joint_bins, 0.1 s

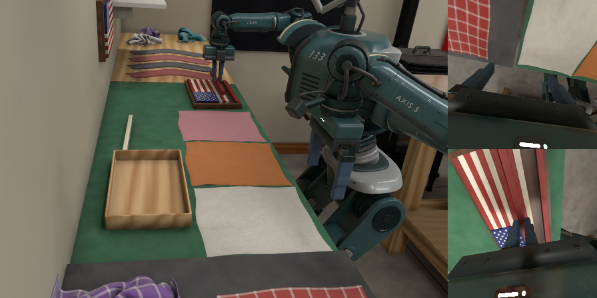R joints 73 110 -72 118 -84 89 -83, 268 -502 74, 0 0 -100, -100 -3 0, 11. L joints 101 108 -69 132 110 -115 28, 219 420 172, 0 0 -100, 0 -100 0, 110. Torso joints 320. Base. Camera 538 1061 535, -18 -89 -43, -98 16 8

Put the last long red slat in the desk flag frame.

127 133 124 130 127 123 125 19 128 128 128 128 128 128 128 255 128 128 128 128
